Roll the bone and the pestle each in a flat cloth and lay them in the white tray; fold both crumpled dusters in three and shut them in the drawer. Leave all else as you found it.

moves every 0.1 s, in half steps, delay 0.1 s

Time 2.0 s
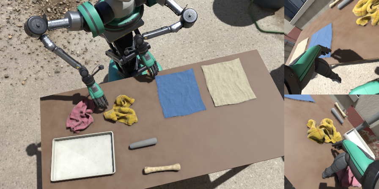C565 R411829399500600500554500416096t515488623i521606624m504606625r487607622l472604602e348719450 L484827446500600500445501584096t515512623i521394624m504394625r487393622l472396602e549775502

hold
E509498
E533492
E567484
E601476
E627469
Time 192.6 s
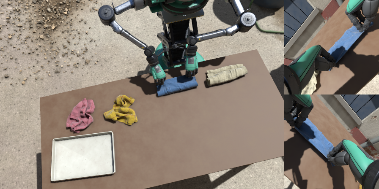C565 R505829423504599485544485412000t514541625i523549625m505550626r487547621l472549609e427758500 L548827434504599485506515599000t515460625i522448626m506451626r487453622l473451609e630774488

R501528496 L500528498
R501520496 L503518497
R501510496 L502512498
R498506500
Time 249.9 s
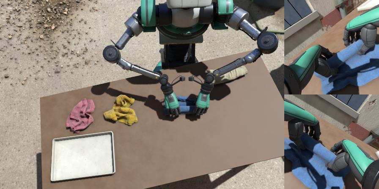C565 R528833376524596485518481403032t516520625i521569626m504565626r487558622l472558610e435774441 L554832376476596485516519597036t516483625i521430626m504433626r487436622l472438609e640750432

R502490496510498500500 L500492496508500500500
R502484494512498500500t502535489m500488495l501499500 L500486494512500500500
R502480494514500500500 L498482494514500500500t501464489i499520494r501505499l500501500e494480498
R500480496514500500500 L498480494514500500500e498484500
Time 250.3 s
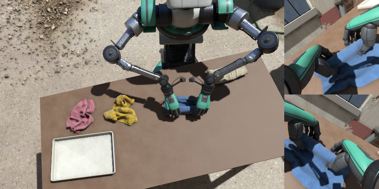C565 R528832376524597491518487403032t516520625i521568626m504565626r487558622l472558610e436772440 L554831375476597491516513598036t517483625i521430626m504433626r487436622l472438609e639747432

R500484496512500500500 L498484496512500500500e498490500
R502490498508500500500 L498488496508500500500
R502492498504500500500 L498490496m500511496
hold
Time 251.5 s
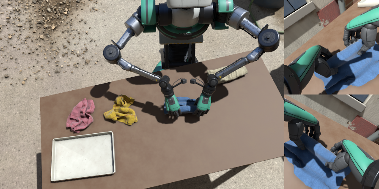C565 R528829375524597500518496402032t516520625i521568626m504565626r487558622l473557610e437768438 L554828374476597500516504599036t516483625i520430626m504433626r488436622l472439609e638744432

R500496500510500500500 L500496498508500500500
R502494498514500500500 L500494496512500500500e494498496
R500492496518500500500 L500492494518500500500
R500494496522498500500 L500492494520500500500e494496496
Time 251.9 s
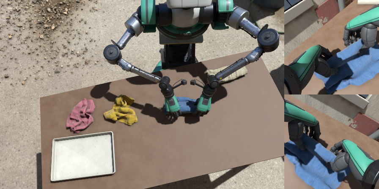C565 R528828374524597507517503402032t516520625i521568626m504565626r487558622l473557610e438767437 L554827374476597507516497599036t516483625i520430626m504433626r488436622l472439609e637743431

R500492494522498502500 L500490494522498500500
R500492496524500502500 L500492494522498500500
R500492496524500500500 L500490494522500500500t502464489r500506498
R500492496524500500500 L500492494522500500500
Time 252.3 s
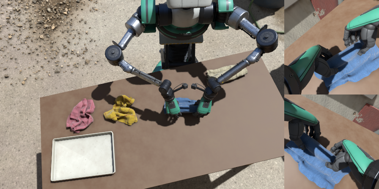C565 R528827374524594523517519403031t516520625i521568626m504565626r487558622l473557610e441765434 L554826373476594522516481597036t516483625i521431626m504433626r488436622l472439609e635742430

R500494496522498500500 L500492494522500500500
R502492496522498500500 L500492494522498500500
R502490496524500500500 L500490494522498500500
R502488498524500500500 L500490496522500500500
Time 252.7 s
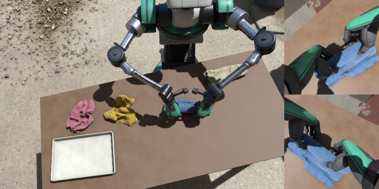C565 R528826373524590537518533407031t517520625i521568626m504565626r487558622l473557610e444765431 L554825373476590537516466593036t516483625i521431626m504433626r487436622l472439609e632743428

R502488500524500500500 L500488496522500500500
R500488500524498502500 L500488498522500500500
R500488500524498502500e526492484 L500488498522498500500
R500486502524500500500e526492484 L500488500522498500500e478504488
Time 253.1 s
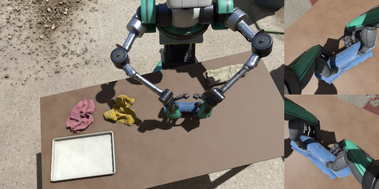C565 R528823373523583551518548414031t517520625i521568626m504565626r487558622l473557610e449764428 L554822373476582551517451586036t516483625i521431626m504433626r487436622l472439609e629745426

R500486502524500500500 L500486500522498500500
R502486502524500500500 L500486500522500500500
R502488502524500500500 L500488500522500500500
R500488500522500500500 L500488500522500500500
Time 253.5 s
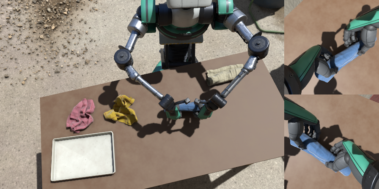C565 R528821374524573564517561423031t517520625i521568626m504565626r487558622l473557610e454763425 L554819373475573564517438577035t516483625i521431626m503433626r487436622l472439609e625747424

R500488500520500500500 L498490500518498498500
R500490500518500500500 L498492500516498498500
R502492502514500500500 L500494500510500498500
R502494502508498500500 L500496500506500500500
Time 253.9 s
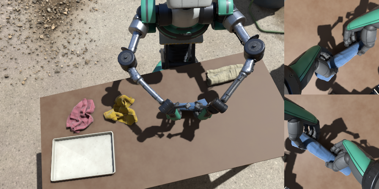C565 R528818374524564573517571432031t517520625i521568626m504564626r487558622l473557610e459764423 L554817373475564573516429568035t516482625i521431626m503433626r487436622l472439609e620749422

R502496502504498500500
R500498502
hold
hold
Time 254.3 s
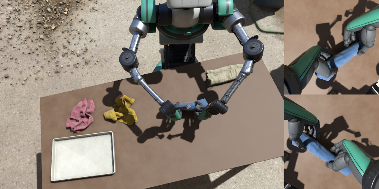C565 R528818374523563574518573433031t517520625i521568626m504564626r487558622l473557610e461764423 L554817373475562574517427567035t516482625i521431626m503433626r487436622l472439609e619750421

L500500500500498498500
hold
R502500500498500500500 L500502500498500498500
R502502500496500500500 L500502498494500498500
R500504496490500500500 L500506494488500498500
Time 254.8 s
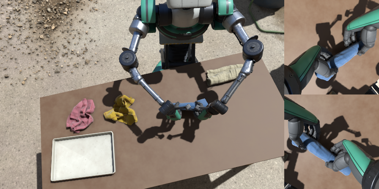C565 R528818374523563574518572433031t517520625i521568626m504564626r487558622l473557610e461764423 L554817373475562574517427566035t516482625i521431626m503433626r487436622l472439609e619750421

R500508492486500500500 L500508490482498500500
R502510488482500500500 L500512488478498500500
R502512488478500498500 L500512486476498498500
R502512486476500498500 L500514484476500498500e512486506
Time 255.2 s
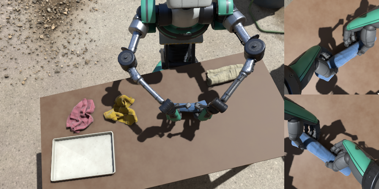C565 R528820372523569568517566427031t517520625i521568626m504564626r487557622l473557610e459764423 L554819371475569568517434573035t516482625i521431626m503433626r487436622l472439609e621749422

R500514486476500498500 L498514484474500500500
R502512488476500498500e480496508 L500514486474500500500
R502512488474500498500 L500512486474498500500
R502512488474500500500 L500512488474498498500
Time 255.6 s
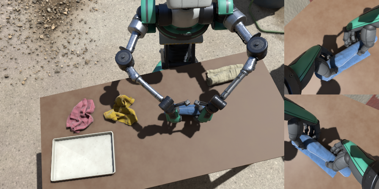C565 R528823368524579556517553417031t517520625i521568626m504564626r487557622l473557610e455764425 L554822368475579556517447583036t516483625i521431626m503433626r487436622l472439609e624747423

R500514490476500500500 L498514488474498498500
R502514490476500498500 L500514488474500498500
R502514488474500498500 L500516488474500500500
R502514488474498498500 L500514488474500500500
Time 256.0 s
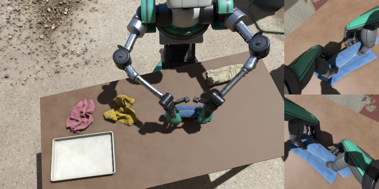C565 R528827365524588542517539409031t517521625i521568626m504564626r487557622l473557610e452764427 L554826365476588541516462591036t516483625i521431626m503433626r487436622l472439609e627746424

R502512490476498498500 L500514488476498500500
R502512490478500500500 L500512488478498500500
R502512490482500500500 L500510490482500500500e498490500
R502510490484500498500 L500510490484500500500
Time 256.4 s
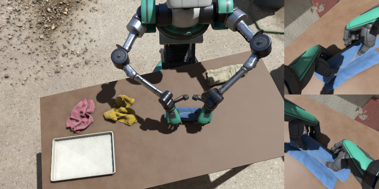C565 R528830362524593527518523404031t517521625i521568626m504564626r487557622l473557610e449766429 L554829362475593526516477596036t516483625i521431626m503433626r487436622l472439609e628745425

R500508490484500498500 L498508490486500500500
R500508492486500498500 L498508492488500500500
R502506494488498500500 L498506492490500500500e502510500
R502504496492498500500 L500506494492500500500e504516500
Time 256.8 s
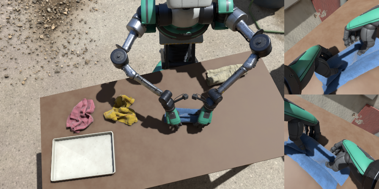C565 R528832359524595518517514402031t517521625i521568626m504564626r487557622l473557610e448767429 L554831359475595517516486598036t516483625i521431626m503433626r487437622l472439609e628745425

R504502498 L500504496494500498500e508520502
R504502500498500498500 L500504498e502510500
Le504506502
R502498502 L500504500500498500500
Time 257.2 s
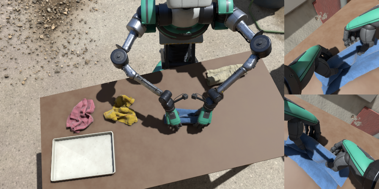C565 R528833359524596514518510402031t517520625i521568626m504564626r487557622l473557610e448768430 L554831358476596513516490598036t517483625i521431626m504434626r487437622l472439609e629747425

L500504500
hold
hold
R504498500494500500500m500489496 L500500500494500500500t501464490
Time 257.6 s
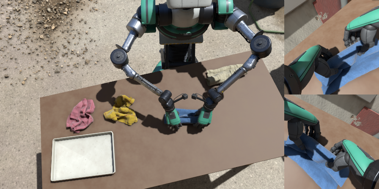C565 R528833359524596514517510402031t517520625i521568626m504564626r487557622l473557610e447768430 L554831358475596513516490598036t516484625i521432626m504434626r487437622l472439609e629748426

R504496500488500500500t500527493i500485496m500494498r500503500l499505500e494494502 L498498502488500500500t501471493i500513497m501505498r501500499l500496501
R504496500484498500500t499510498i500499499m500505499r500509500l499512501 L498496502484500500500t499487498i500501499m501495499r500491500l499488501
R504492500484498500500t499496499i500509499m501514499r500520500l498520500 L498494502484500500500t498500499i500491499m500489499r500485500l500482500
R504492502484498500500t499493499i500511499l500515500 L498494502484500500500t498503499i500491499m500488499r500487500l500485499e508502504
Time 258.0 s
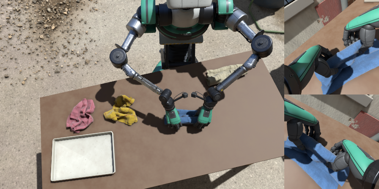C565 R528833358524597506518502402033t516521625i521571626m504568626r487564622l472566610e446768430 L554831358476597506516498599037t516482625i521428626m504430625r487432622l472431610e630748426

R500492500484500500500t499491500i500509499m500511500r500512499l501511499 L498492502486500500500t499506500i500492499m500491500r500491500l501490499
R500494498t500495500i500504500m500504500l501506499 L500494498490500500500t500504500i500496500m500496500
R500494494494500500500t500499500m500501500 L500492494494500500500i500499500
R502492490494500500500i500499500 L502492490496500498500i500501500
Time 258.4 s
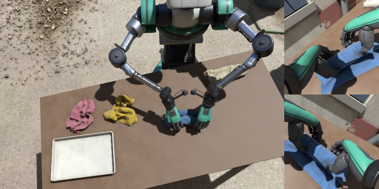C565 R529831357524597498518494402051t515514624i521580625m504580625r487579621l472581609e445769431 L553830357475597498516507598051t515486624i521419625m504420625r487420622l473418609e632748427

R500490488494500500500 L502490488494500498500
R500486486494500498500 L500488486492500500500
R500486484492500498500 L500486484492498500500t500499500
R500486482492500500500 L502486482492498500500
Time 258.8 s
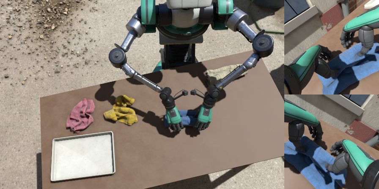C565 R529829355524597494518490402051t515514624i521579625m504580625r487579621l472582609e445768431 L553828355476597493516511598051t515487624i521420625m504420625r487420622l473418609e632748427

R500488480492500500500 L500488480492500500500
R500488480492500500500 L500488478492500500500
R502490480492500500500 L500490478492500500500
R500490480492500500500 L500490478492500500500
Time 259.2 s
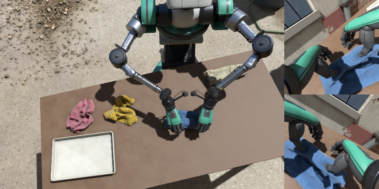C565 R529827350524596489518484403051t515514624i521579625m504580625r487579621l472582609e446768431 L554825350476596488516516597051t515486624i521420625m504420625r487420622l473418609e632749427

R500492478492500500500 L500492478494500500500
R500494478492500500500 L500492476492500500500
R500494478492500500500 L500494476492500500500
R500498484
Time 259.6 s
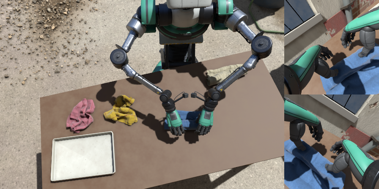C565 R529825346524596484518479404051t515514624i521579625m504580625r487579621l472582609e447769430 L554823345476596483516521597051t516486624i521420625m504420625r487420622l473418609e631750426

L500504494
hold
Rt500501501
Lt499501501
